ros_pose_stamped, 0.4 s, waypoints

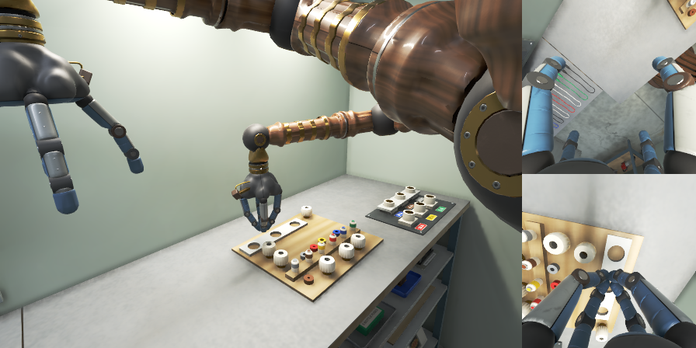R 706 -32 84, -1 -1 -100, 85 -53 -1, 10, tips 0 -13 180, 10 1 180, 0 16 180, -11 0 180. L 578 454 391, 0 0 -100, 0 -100 0, 195, tips 0 110 179, 110 0 179, 0 -110 179, -110 0 179. Base. Camera 95 468 501, 74 -61 -30, -65 -76 -5
right_pose: {position: {x: 0.7057, y: -0.0318, z: 0.0839}, orientation: {x: 0.875, y: 0.483, z: -0.006, w: 0.000}}
right_gripper: {position: 0.0097}
right_thumb: {thumb_x: 0.0000, thumb_y: -0.0130, thumb_z: 0.1800}
right_index: {index_x: 0.0097, index_y: 0.0008, index_z: 0.1803}
right_middle: {middle_x: 0.0001, middle_y: 0.0163, middle_z: 0.1796}
right_ring: {ring_x: -0.0112, ring_y: 0.0002, ring_z: 0.1802}
left_pose: {position: {x: 0.5780, y: 0.4543, z: 0.3908}, orientation: {x: -1.000, y: 0.000, z: 0.001, w: 0.001}}
left_gripper: {position: 0.1954}
left_thumb: {thumb_x: 0.0000, thumb_y: 0.1098, thumb_z: 0.1788}
left_index: {index_x: 0.1098, index_y: 0.0000, index_z: 0.1788}
left_middle: {middle_x: 0.0000, middle_y: -0.1097, middle_z: 0.1788}
left_ring: {ring_x: -0.1097, ring_y: 0.0000, ring_z: 0.1789}
base: {forward: 0.0000, left: 0.0000, turn_left: 0.000}

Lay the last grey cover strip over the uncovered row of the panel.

right_pose: {position: {x: 0.7138, y: 0.0034, z: 0.0843}, orientation: {x: 0.917, y: 0.398, z: -0.002, w: -0.001}}
right_gripper: {position: 0.0000}
right_thumb: {thumb_x: 0.0000, thumb_y: -0.0060, thumb_z: 0.1789}
right_index: {index_x: 0.0055, index_y: 0.0003, index_z: 0.1792}
right_middle: {middle_x: 0.0000, middle_y: 0.0073, middle_z: 0.1794}
right_ring: {ring_x: -0.0060, ring_y: 0.0000, ring_z: 0.1788}
left_pose: {position: {x: 0.5779, y: 0.4542, z: 0.3908}, orientation: {x: -1.000, y: 0.000, z: 0.001, w: 0.000}}
base: {forward: 0.0001, left: 0.0000, turn_left: 0.000}
